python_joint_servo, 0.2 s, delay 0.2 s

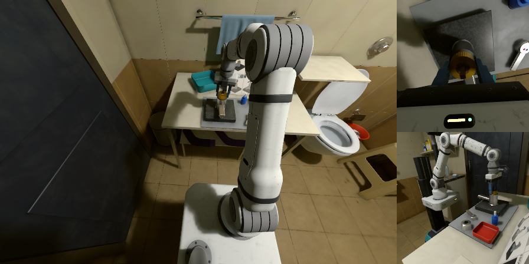R joints -6 29 88 0 63 -165, 630 58 141, 0 0 -100, -16 -99 0, 49. Torso joints 379. Base. Camera -3 155 622, 59 4 -80, 7 -100 0
arm.servo_j([-0.100, 0.509, 1.537, 0.003, 1.099, -2.884])
arm.gripper.move(0.049)
torso.move(0.379)
base.move(0.000, 0.000, 0.000)

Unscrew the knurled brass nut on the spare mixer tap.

arm.servo_j([-0.100, 0.506, 1.540, 0.002, 1.091, -2.927])
arm.gripper.move(0.064)
